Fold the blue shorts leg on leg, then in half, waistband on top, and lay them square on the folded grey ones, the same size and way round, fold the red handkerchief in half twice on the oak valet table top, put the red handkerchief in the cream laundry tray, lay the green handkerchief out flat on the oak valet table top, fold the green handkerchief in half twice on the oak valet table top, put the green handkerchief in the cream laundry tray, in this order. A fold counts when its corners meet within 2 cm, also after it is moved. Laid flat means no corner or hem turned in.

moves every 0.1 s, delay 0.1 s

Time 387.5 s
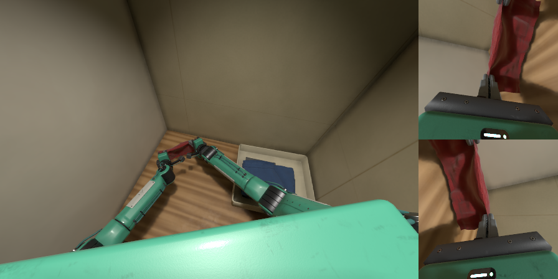C551 R472692398443542570480410538002e561642292 L437692380475542587520590462002e412647250 E491552

R502507494 L503507493
R504510490 L505510490500499500500
R506511488 L506511489500499501500
R508511486 L507511486
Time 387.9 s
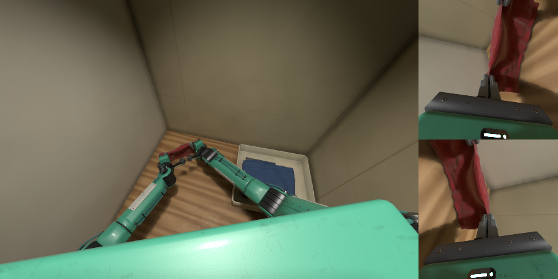C551 R473696395443542570480410538002e562644289 L438696377474542587520590462002e414648248 E491552

R508511484 L508511484
R508510483 L509509483
R508508483 L509509483
R509509483 L509509483
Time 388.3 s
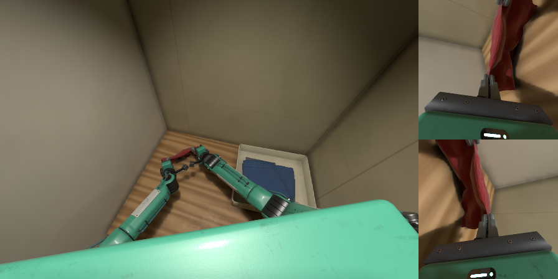C551 R476701389443542570480410538002e564646283 L442701370474542587520591462002e416650243 E491552

R509510483 L509510483499500499500
R508511483499500500500 L508511483
R507512483 L507511484499500499500
R506510485499500499500 L507511485
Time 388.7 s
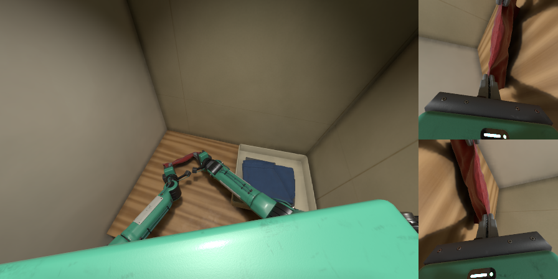C551 R480706382443543570480410539002e567648277 L445706364474543586521590461002e417651239 E491552

R505509487499500499500 L506510487499500500500
R504507490 L504507490
R503506493499500500500 L503505493499500500500
R502502496
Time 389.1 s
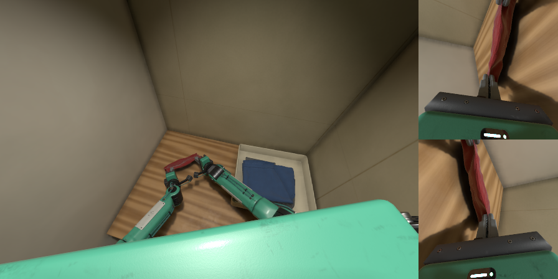C551 R481709378443544569479411540002e567649275 L446709360474544586521589460002e419651237 E491552

L501500498
R500499499
hold
R500499499 L501500498
R502502496499500499500 L502502496499500499500e498499502
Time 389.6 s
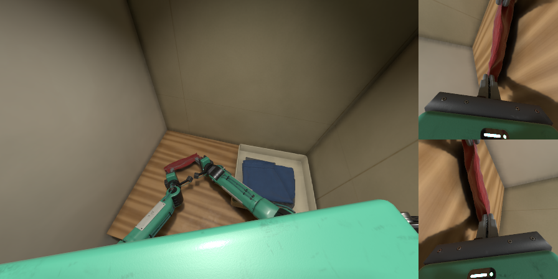C551 R481710378443545569479411540002e568649274 L447710359474545586521589460002e419651236 E491552

R503505492 L503505492498500498500
R505508488498500499500 L504508489498500498500
R505510485497500498500 L505511485497500498500
R506511483495500497500 L506510484496500498500
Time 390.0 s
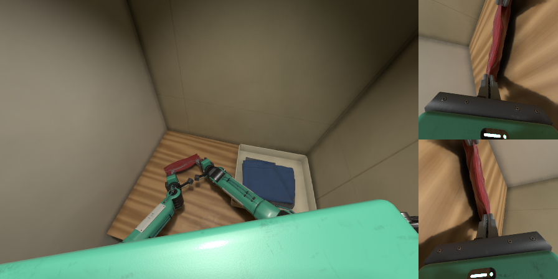C551 R483713373444548568477413543002e569650272 L448713355476548584523587457002e419651234 E491552

R506511482495500497500 L506511482495500497500
R506511482493500496500 L506512481493500496500
R506512481492500496500 L505512481491500495500
R505510480491500496500e505501494 L505509481491500495500
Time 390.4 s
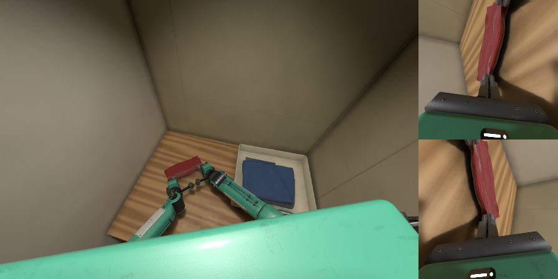C551 R485718367447556563473418550002e571650270 L451718349478556580527582450002e419652231 E491552

R505508480492500496500e505502491 L505507480493500496500
R505504481495500497500e505502490 L505504481495500498500
R505502483498500498500e506501490 L505501484
R503500487 L504500488499500499500
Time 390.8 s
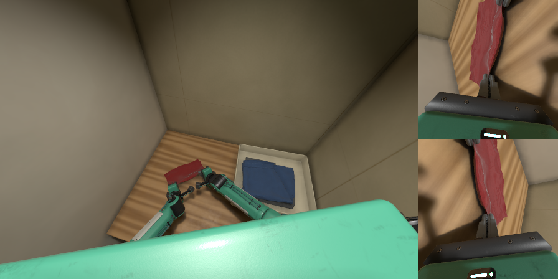C551 R487721359450564558470424558002e574651266 L453720341481564574531576442002e417651228 E491552

R502500490499500500500 L503500490
hold
R500499498
hold
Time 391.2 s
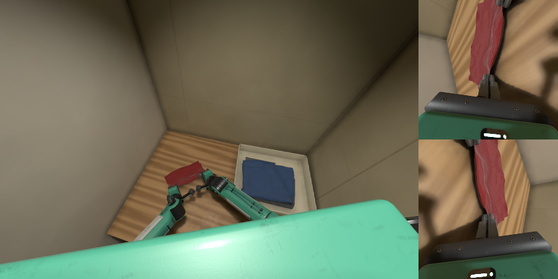C551 R488721356450565557469425558002e576651263 L454721338481565574531575442002e417651225 E491552

hold
R499499496 L500499496
R498499493 L499499493
R497499490 L497500490
R496499489 L496499488
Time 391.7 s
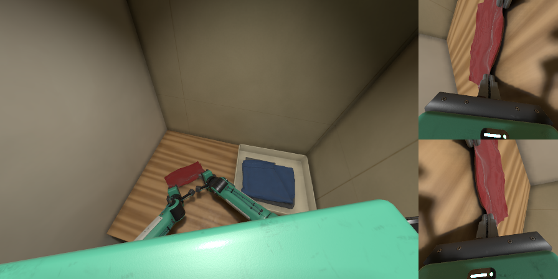C551 R488721355450565557469425558002e575652262 L453721337481565574531575442002e416651224 E491552

R496499487 L495499487
R496499487 L496499488
R496500488 L497500489
R497500489 L497500489
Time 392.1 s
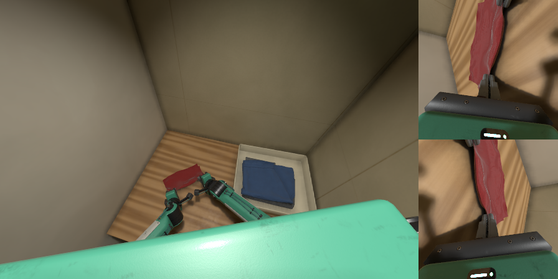C551 R486721350450565557469425558002e574653256 L452721332482565574532575442002e414650219 E491552

R497499492 L497499491
R498499494 L498499494
R499499496 L499499497
hold
